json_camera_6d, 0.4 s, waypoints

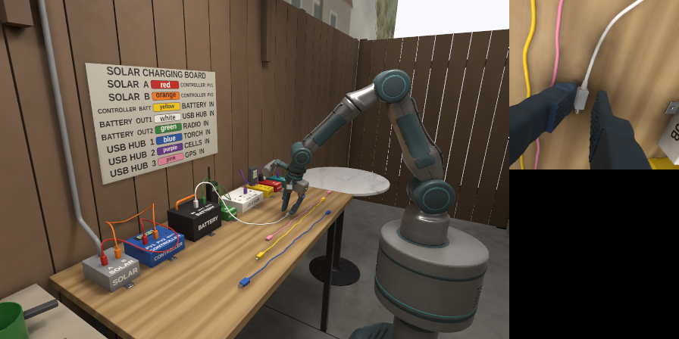R 129 161 1204, -18 89 43, -79 -39 47, 22. Base. Camera 513, 0 -96 -27
{"arm": {"position": [0.129, 0.161, 1.204], "rotation": [-0.584, 0.256, -0.771, -0.792, -0.389, 0.471], "gripper": 0.022}, "base": [0.000, 0.000, 0.000]}

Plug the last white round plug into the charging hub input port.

{"arm": {"position": [0.128, 0.184, 1.208], "rotation": [-0.582, 0.259, -0.771, -0.793, -0.391, 0.468], "gripper": 0.022}, "base": [0.000, 0.000, 0.000]}
